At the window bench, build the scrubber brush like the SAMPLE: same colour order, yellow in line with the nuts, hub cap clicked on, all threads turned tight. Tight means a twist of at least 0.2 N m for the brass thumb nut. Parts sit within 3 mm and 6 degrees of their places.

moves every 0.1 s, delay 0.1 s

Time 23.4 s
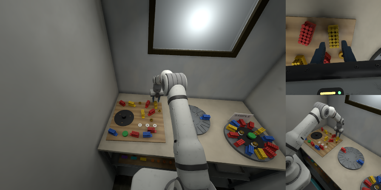C543 R530683429500600499600500509037e535576350

hold
hold
R501508501501501500500
R501516503500502500500
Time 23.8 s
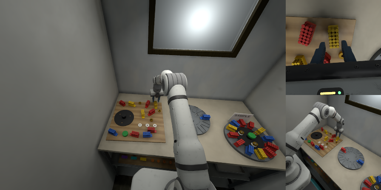C543 R530683429500600500600500509037e535576350

R501519502
R500517501
R500513500
R500508500501500500482
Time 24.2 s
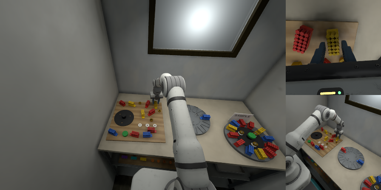C543 R530691429500600499600500508037e535581352

R500504500
R500502499
hold
hold
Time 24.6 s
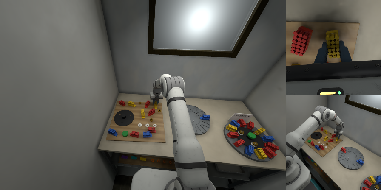C543 R530693430500600500600500508025e535582353

R500500500500500500492
hold
hold
R500492500
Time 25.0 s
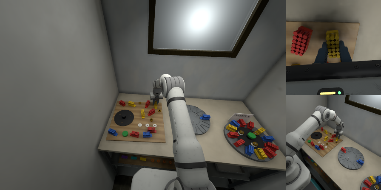C543 R530693430500600500600500508025e535582353

R500483500
R500475500
R502473499
R511476497500502500500
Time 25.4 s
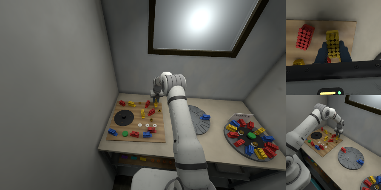C543 R530685430500600500600500508025e535578351

R523480494499505501500
R538484490499510502500
R549487487499514502500
R557489485499519501500
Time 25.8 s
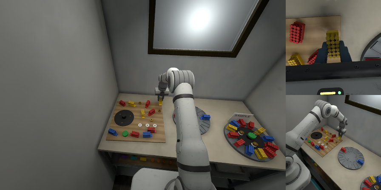C543 R542677426498600500600502497025e540571348

R561492484499522502500
R562494484500525502500
R562495484500527502500
R562495485500527503500
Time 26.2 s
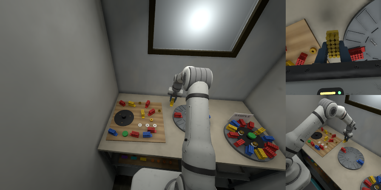C543 R568674420495600500593505464025e555565344

R562497484500527503500
R562499484500527502500
R562500485501526502500
R562501485501525502500
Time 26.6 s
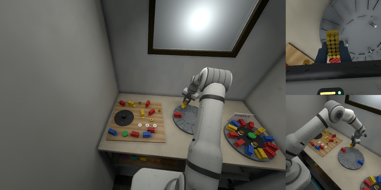C543 R595673413491600503571508430025e570564339

R562503485501523502500
R556504487501518501500
R547506488501513501500
R533508491501508500500
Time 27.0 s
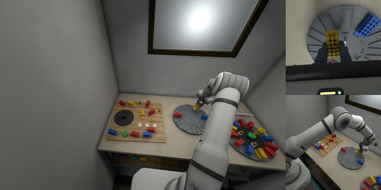C543 R620675407490599507547511412025e584568335

R521509495501505500500
R510505498
R503502499
hold
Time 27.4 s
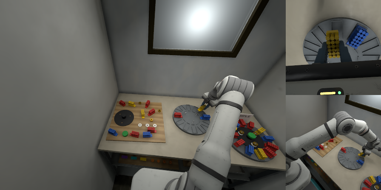C543 R628678405490599509541512410025e590571334

hold
hold
hold
R500508500
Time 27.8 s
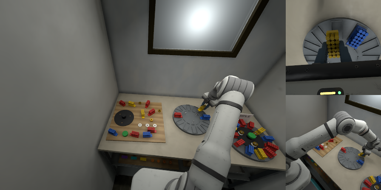C543 R628678405490599509541512410025e590571334

R500518500499500500500
R502523499
R504522499
R507516497
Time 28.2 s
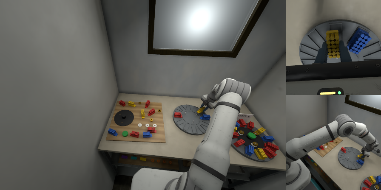C543 R628685405490599508541511410025e591575335

R509512496500500499500
R506507498495500495500
R500505500491500491500
R500504500493500492500
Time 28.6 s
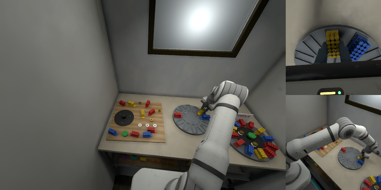C543 R630689405495600504542505409025e592579337

R500502500498500497512
R500500499
hold
R499499500
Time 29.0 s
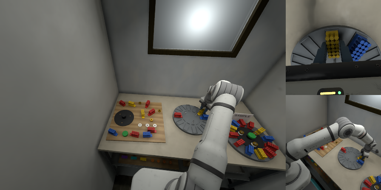C543 R630690405499600500542500409033e590581339

hold
hold
hold
hold
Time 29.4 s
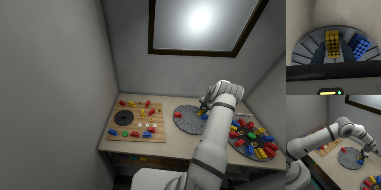C543 R630690405500600500542500409037e589580339

hold
R500491500
R499484500
R495481500
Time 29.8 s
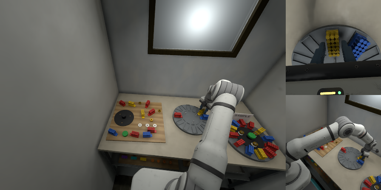C543 R630688405500600500542500409037e589580338

R487483500500499500500
R473486501
R459489500499498500500
R446491500500497500500
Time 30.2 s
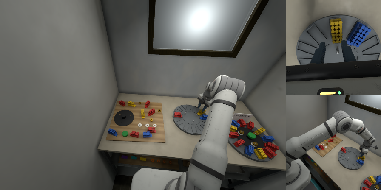C543 R621681405500600500543500410037e585573337

R439492501500497500500
R436494501500496500500
R436496501500496500500
R435497500500495500500
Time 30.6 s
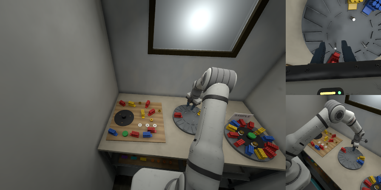C543 R596679405500600500548500412037e572563338

R435497500500495500500
R435498501500495501500
R436500501500495501500
R436501501500495500500
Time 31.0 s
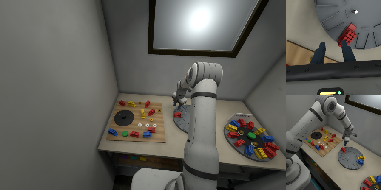C543 R568678406500600500554500416037e557557338

R435502500500496500500
R436502501500496501500
R438504501500496501500
R443506501500497500500
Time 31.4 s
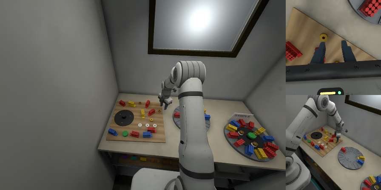C543 R540679406500600500559500419037e542556339

R450507500500498500500
R465508500500498501500
R479508500
R491506500
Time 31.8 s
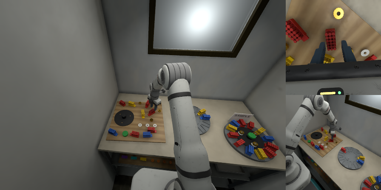C543 R522682406500600500562500421037e531559340

R497502500
hold
hold
R500508500
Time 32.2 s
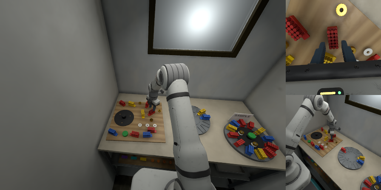C543 R520683406500600500562500421037e529560340

R500517501
R500520501
R500518500
R500513499
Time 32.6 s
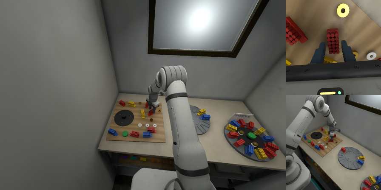C543 R520690406500600500562500421037e529563343

R500509499500500500482
R500504500
R500501501
R500500500
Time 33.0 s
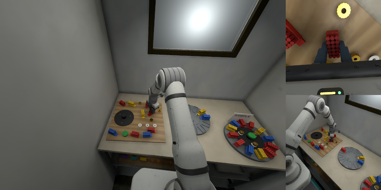C543 R520693406500600500562500421025e529566344

hold
hold
R500500500500500500492
hold
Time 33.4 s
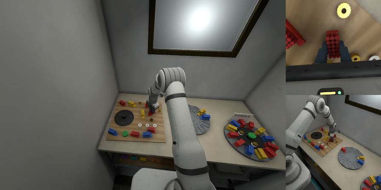C543 R520693406500600500562500421025e529566344

hold
R500491500
R500482500
R501475500
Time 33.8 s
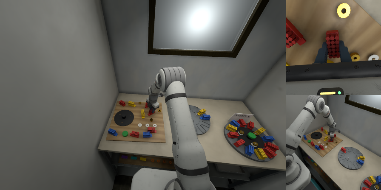C543 R520691406500600500562500421025e529565344

R502474499
R511476501
R523481502500499500500
R539485505501498500500
